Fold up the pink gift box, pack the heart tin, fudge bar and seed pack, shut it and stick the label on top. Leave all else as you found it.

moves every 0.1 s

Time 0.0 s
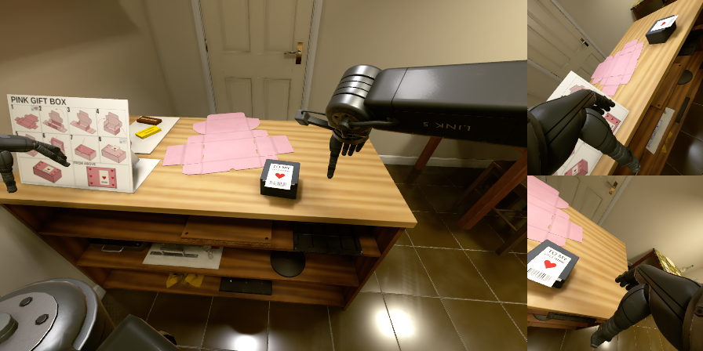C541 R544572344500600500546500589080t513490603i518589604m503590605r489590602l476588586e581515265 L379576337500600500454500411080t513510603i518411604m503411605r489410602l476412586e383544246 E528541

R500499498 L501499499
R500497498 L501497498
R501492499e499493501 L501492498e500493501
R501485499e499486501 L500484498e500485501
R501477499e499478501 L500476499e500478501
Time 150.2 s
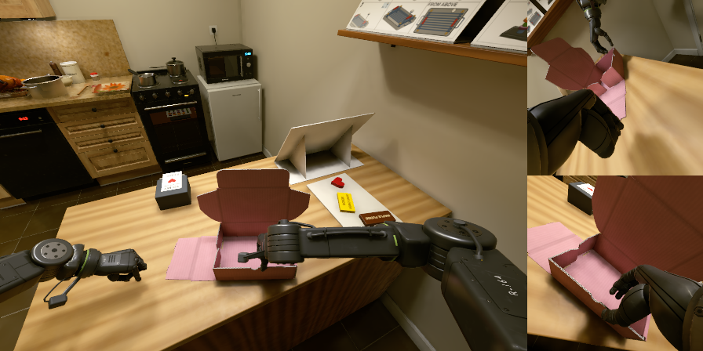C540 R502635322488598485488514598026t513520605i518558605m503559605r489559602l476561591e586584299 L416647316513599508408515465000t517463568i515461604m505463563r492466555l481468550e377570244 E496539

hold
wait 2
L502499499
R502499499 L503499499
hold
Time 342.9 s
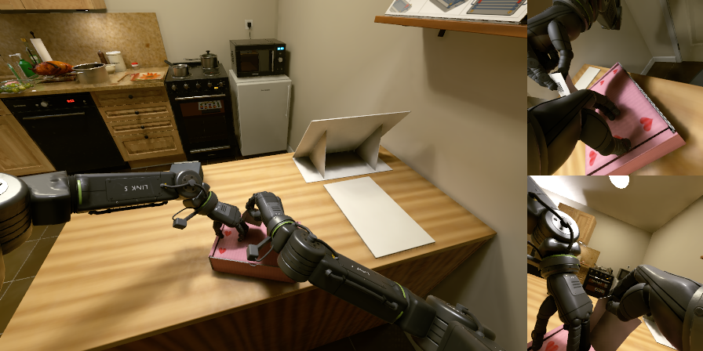C540 R494602341450568554495436576000t513533603i518540604m505540604r492536547l482535543e584613276 L479628337501600500400501507040t513487604i520435605m506435605r492466556l482468550e409554292 E496539

R501499498502505498500 L496496498500501501500
R503498497505510496500 L493489498500502501500m500504500
R503497496507513495500 L483480505500503501500
R503496496507514494500t503509497i498492496 L475475514m499497500
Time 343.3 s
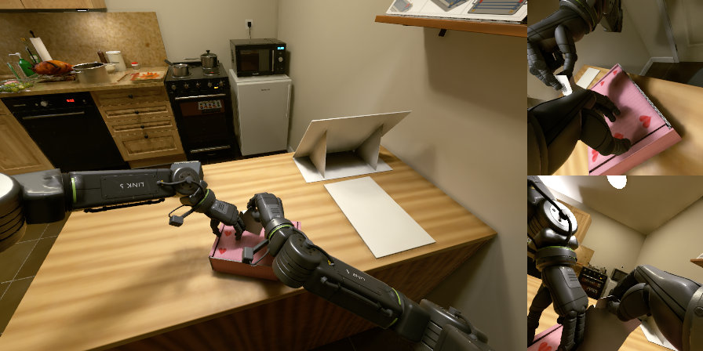C540 R495602341458567561500432574000t513533603i518540605m505540604r492536547l482535543e582615274 L477625337500600501400500509038t513487604i520435605m506439605r492466556l482468550e408552291 E496539

R503497496507514494500t503511496i498490495m500495497 L475478527499503500500m499496500
R504498497507515494500t504513495 L481485539500504500500
R504498497507515494500t504514494i499489495m499494496e475515487 L488492546500505500500m500498500
R504498498507514495500t504513495i500490495m499495497e473517483 L492495547500504501500
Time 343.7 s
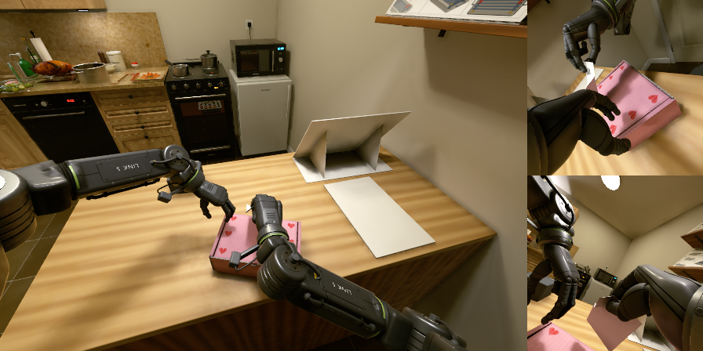C540 R497601340474564573507426567000t513533603i518540604m506540604r492536547l482535543e574620272 L470619349501600500401501513040t513487604i520435605m505435605r492466556l482468550e412553294 E496539

R503498498t504514494m499494496e479513486 L496497532
R502499498503505498500e490506493 L499498515
R501499498
L500499499501500500500
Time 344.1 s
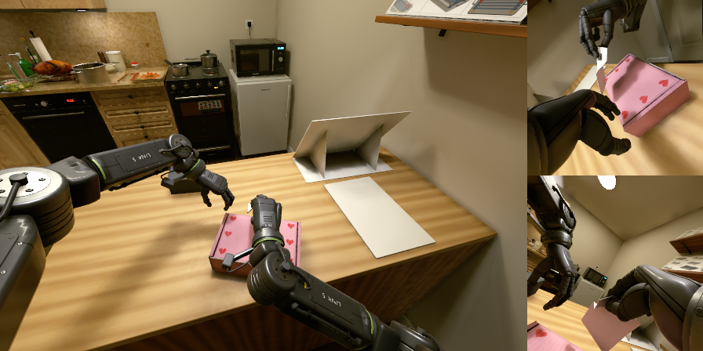C540 R498601340482561577510423563000t514533603i520539604m506540604r492536547l482535543e569623268 L468618358500600499401500515040t513487604i520435605m505435605r492466556l482468550e420556297 E496539

R500500499500500500500
R500500499
R500500499500499499500
R500504498499495495500e504501497 L501499499
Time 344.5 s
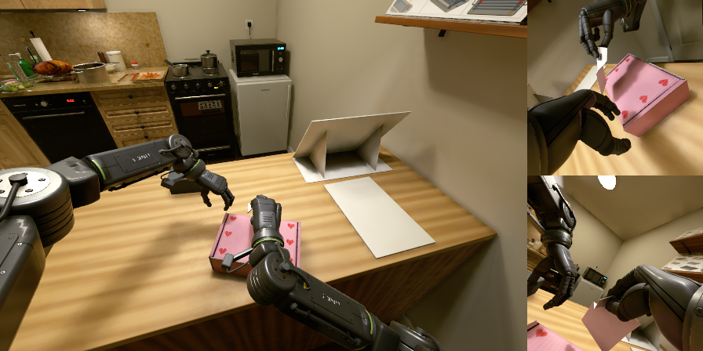C540 R498601340483561577510423563000t514533603i520539604m506540604r492536547l482535543e569623268 L468618358500600500401500515040t513487604i520435605m505435605r492466556l482468550e419556297 E496539

R499508497498491491500e508501494
R498511496498488488500e513499497
R498512496498487487500e518494503
R498513496498487487500
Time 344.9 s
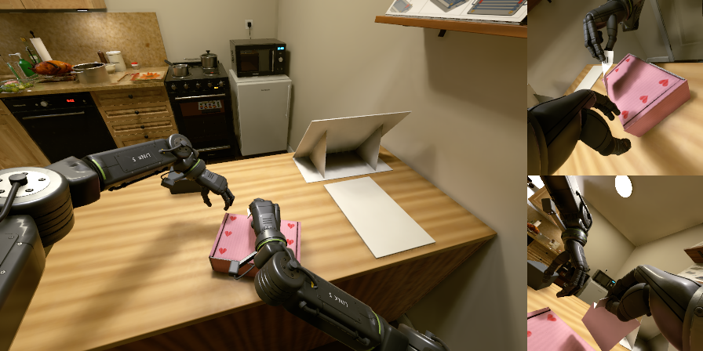C540 R497604339482565573492425565000t514533603i520539604m506540604r492536547l482535543e573623267 L468618358500600500401500515040t513487604i520435605m505435605r492466556l482468550e420556298 E496539

R498513496498488487500
R499513497498492491500
R499514496
R499514493
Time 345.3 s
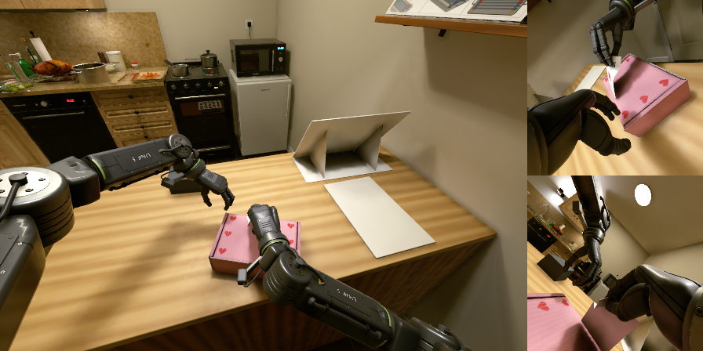C540 R496609338482569570476428565000t514533603i520539604m506540604r492536547l482535543e578620268 L468618358500600500401500515040t513487604i520435605m505435605r492466556l482468550e419556297 E496539

R498514489500499500500
R498514486500500501500
R498515486500502502500
R499516486501503503500
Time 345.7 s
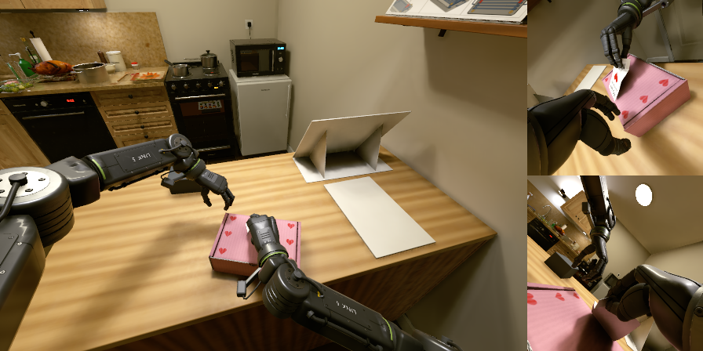C540 R496615334481569570477428565000t514533603i520539604m506540604r492536547l482535543e578623264 L468618358500600500401500515040t513487604i520435605m505435605r492466556l482468550e419556297 E496539

R498516487501504503500
R498517488501505504500e495507484
R498516489501505504500i496490495
R499511492501504503500
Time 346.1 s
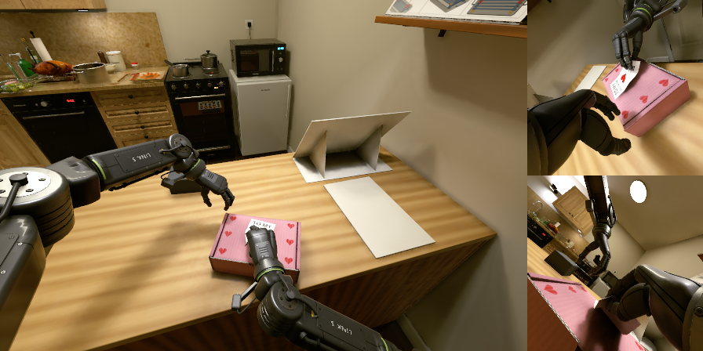C540 R495621331482567572484426565000t514533603i520539604m506540604r492536547l482535543e576626258 L468618358500600500401500515040t513487604i520435605m505435605r492466556l482468550e420556298 E496539

R500506496
hold
Rt503508498i498492496m498497498
hold
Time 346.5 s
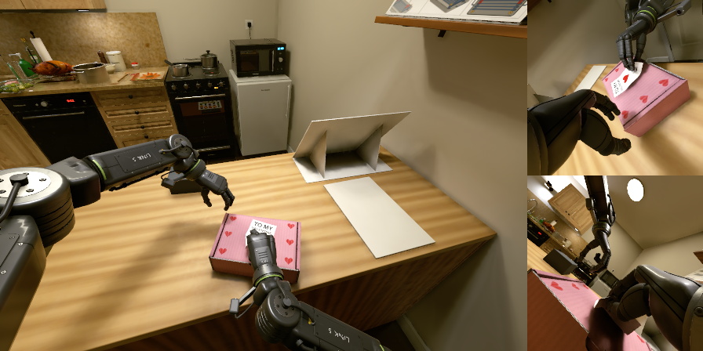C540 R495622330483567572486426565000t513533603i518540604m506540603r492536547l482535543e576626256 L468618358500600500401500515040t513487604i520435605m505435605r492466556l482468550e420556298 E496539

L502499498
R501499499500497500500m500498499 L513501494
R501499499500495500500 L525502490
R501499499500493500500 L534503487
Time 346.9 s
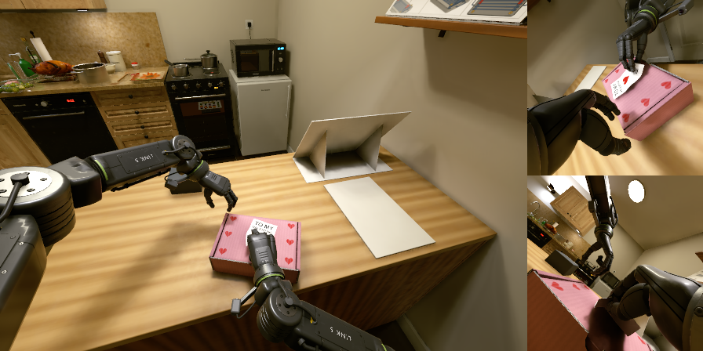C540 R495622330481567572484426565000t512533604i516540604m505540603r492536547l482535543e577626257 L472619357500600500401500515040t513487604i520435605m505435605r492466556l482468550e420556298 E496539

R502499499500493500500 L536503486
R502500499500493500500 L537503485
R501500499500493500500 L534503486
L524502490
